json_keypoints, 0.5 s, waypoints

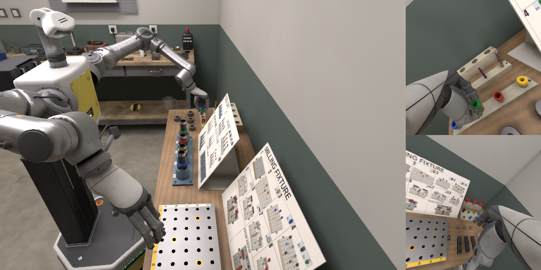R 413 -617 295, 0 0 -100, 81 -59 0, 104, tips 9 -10 133, 25 112 135, 7 113 135, -11 113 131. L 646 348 71, 0 -1 -100, -100 2 0, 17, tips 16 -34 134, 25 -68 136, 6 -66 135, -11 -61 132. Base. Camera 524 -952 735, 8 83 -55, 100 -10 0
{"right": {"points": [412.8, -616.7, 414.6, 362.7, -580.3, 294.7, 462.6, -653.3, 294.6], "thumb": [8.8, -10.0, 133.1], "index": [24.9, 112.3, 134.9], "middle": [6.5, 112.7, 135.3], "ring": [-11.4, 113.1, 131.3]}, "left": {"points": [645.4, 348.9, 190.8, 627.2, 348.7, 70.8, 664.2, 347.9, 70.9], "thumb": [15.8, -33.9, 133.9], "index": [25.3, -67.7, 135.7], "middle": [6.4, -66.5, 134.9], "ring": [-10.9, -60.9, 131.7]}, "base": [0.0, 0.0, 0.000]}

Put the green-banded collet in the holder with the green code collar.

{"right": {"points": [412.9, -617.8, 414.0, 362.8, -581.2, 294.1, 462.7, -654.2, 293.9]}, "left": {"points": [572.5, 186.4, 284.1, 561.5, 186.2, 164.1, 583.4, 185.6, 164.1], "thumb": [16.8, -44.6, 131.0], "index": [24.1, -59.6, 133.3], "middle": [6.3, -64.1, 133.9], "ring": [-11.0, -61.5, 131.7]}, "base": [0.1, 0.1, 0.000]}
